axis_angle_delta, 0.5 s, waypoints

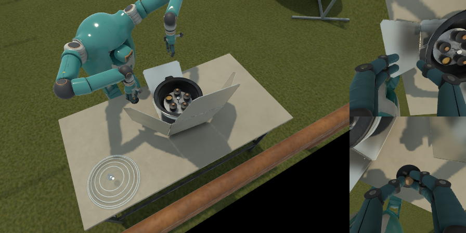R 383 -162 217, 0 1 -100, 16 -99 -1, 6, tips 0 -12 145, 12 12 147, -12 11 147. L 381 216 323, 0 1 -100, 82 -57 -1, 33, tips 0 26 145, 12 -24 146, -12 -25 147. Base. Camera 1034 -576 1185, -32 41 -85, 79 62 0

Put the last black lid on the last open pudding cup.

right position: -0.1 0.0 0.0; rotation: 0.29 -0.95 -0.10 0.1; gripper: 0.0; thumb: 0.0 1.1 -0.5; index: 0.0 -1.0 -0.4; middle: 0.0 -0.9 -0.4
left position: -0.1 0.0 0.0; rotation: 0.96 0.09 -0.28 0.1; gripper: 3.3; thumb: 0.0 0.1 0.0; index: 0.0 0.0 0.0; middle: 0.0 0.1 0.0
base: 2.6 5.1 13.3
